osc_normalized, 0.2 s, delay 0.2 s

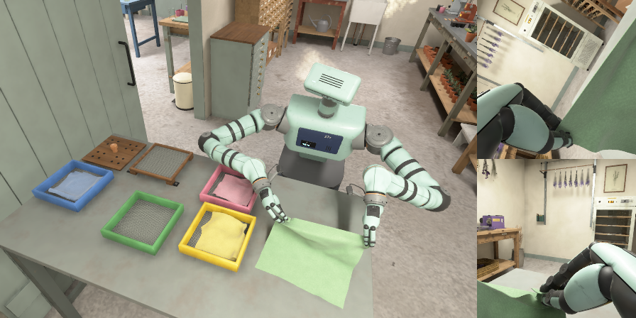R 621 -57 147, 23 77 -60, 94 0 35, 0, tips 11 33 105, 19 39 104, 3 39 106. L 620 200 147, 34 20 -92, -94 11 -32, 0, tips 12 -32 105, 16 -41 105, 3 -42 105. Base. Camera 1224 -42 858, -74 -22 -63, -32 95 4

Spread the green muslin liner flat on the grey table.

[0.000, 0.000, 0.000, 0.000, 0.000, 0.000, 0.99, 0.000, 0.000, 0.000, 0.000, 0.000, 0.000, 0.000, 0.000, 0.000, 0.000, 0.000, 0.000, 0.000, 0.000, 0.000, 1.00, 0.000, 0.000, 0.000, 0.000, 0.000, 0.000, 0.000, 0.000, 0.000, 0.000, 0.000, 0.000]
